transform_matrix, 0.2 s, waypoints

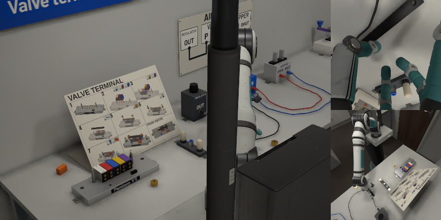R 495 -480 71, 1 0 -100, 2 100 0, 36, tips 0 -26 147, 110 -36 132, 15 21 147, -15 21 147, -112 -37 129. Base. Camera -527 703 935, 68 -57 -45, -66 -75 -3
matrix: -1.000 0.019 0.011 0.495 0.019 1.000 -0.002 -0.480 -0.011 -0.002 -1.000 0.071; gripper: 0.036; thumb: 0.000 -0.026 0.147; index: 0.110 -0.036 0.132; middle: 0.015 0.021 0.147; ring: -0.015 0.021 0.147; little: -0.112 -0.037 0.129
base: 0.000 0.000 0.000

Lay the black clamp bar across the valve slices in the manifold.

matrix: -0.999 -0.033 -0.002 0.488 -0.033 0.999 -0.005 -0.502 0.002 -0.005 -1.000 0.055; index: 0.114 -0.037 0.128; ring: -0.015 0.021 0.146
